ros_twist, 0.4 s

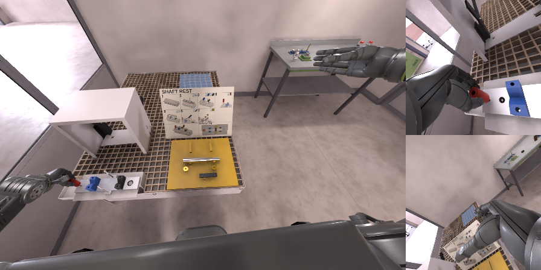R 457 -344 1454, 48 85 -21, 82 -52 -24, 81, tips 13 -10 103, 18 89 104, 3 90 105, -11 90 102, -24 88 86. L 388 540 1014, 0 -1 -100, -87 -49 1, 15, tips 13 -22 105, 20 -51 106, 5 -50 105, -8 -36 47, -18 -35 43. Base. Camera 127 -7 1600, 61 -6 -79, -10 -99 0

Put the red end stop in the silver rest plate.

right_twist: {linear: {x: 0.000, y: 0.000, z: 0.000}, angular: {x: 0.00, y: 0.00, z: 0.00}}
right_gripper: {position: 0.081}
right_thumb: {thumb_x: 0.000, thumb_y: 0.000, thumb_z: 0.000}
right_index: {index_x: 0.000, index_y: 0.000, index_z: 0.000}
right_middle: {middle_x: 0.000, middle_y: 0.000, middle_z: 0.000}
right_ring: {ring_x: 0.000, ring_y: 0.000, ring_z: 0.000}
right_little: {little_x: 0.000, little_y: 0.000, little_z: 0.000}
left_twist: {linear: {x: 0.001, y: 0.001, z: -0.045}, angular: {x: 0.00, y: 0.00, z: 0.00}}
left_gripper: {position: 0.001}
left_thumb: {thumb_x: 0.000, thumb_y: 0.000, thumb_z: 0.000}
left_index: {index_x: 0.000, index_y: 0.000, index_z: 0.000}
left_middle: {middle_x: 0.000, middle_y: 0.000, middle_z: 0.000}
left_ring: {ring_x: 0.000, ring_y: 0.000, ring_z: 0.000}
left_little: {little_x: 0.000, little_y: 0.000, little_z: 0.000}
cmd_vel: {linear: {x: 0.000, y: 0.000}, angular: {z: 0.000}}
